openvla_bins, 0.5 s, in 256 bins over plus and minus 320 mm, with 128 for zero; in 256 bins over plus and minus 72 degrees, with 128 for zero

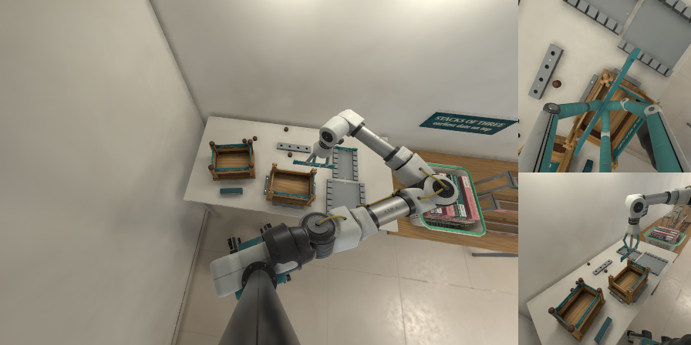R 273 -42 979, 1 37 93, -15 92 -37, 1, tips 0 -9 199, 5 4 198, -4 4 199. Base. Camera 1134, -1 -38 -92

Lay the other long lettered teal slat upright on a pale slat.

106 130 150 129 128 128 18 128 128 128 128 128 128 128 128 128 128 128 128
